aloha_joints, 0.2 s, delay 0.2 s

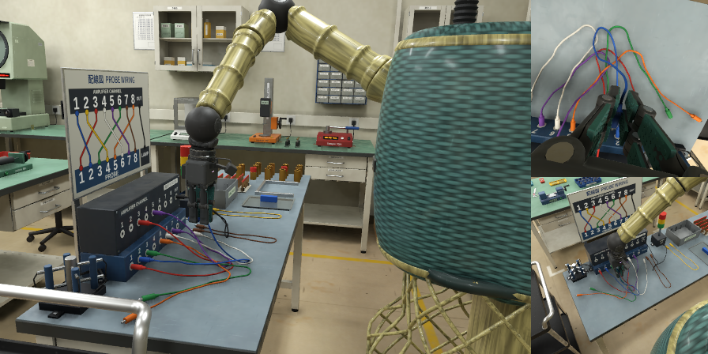R joints 124 18 45 118 -73 -49 85, 613 -6 156, 3 0 -100, 8 100 0, 11. Torso joints 687. Base. Camera 256 945 492, 19 -95 -22, -98 -21 3
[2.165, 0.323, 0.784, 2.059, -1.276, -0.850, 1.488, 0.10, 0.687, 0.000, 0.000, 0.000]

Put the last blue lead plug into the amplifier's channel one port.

[2.052, 0.230, 0.848, 1.834, -1.228, -0.903, 1.298, 0.00, 0.687, 0.000, 0.000, 0.000]
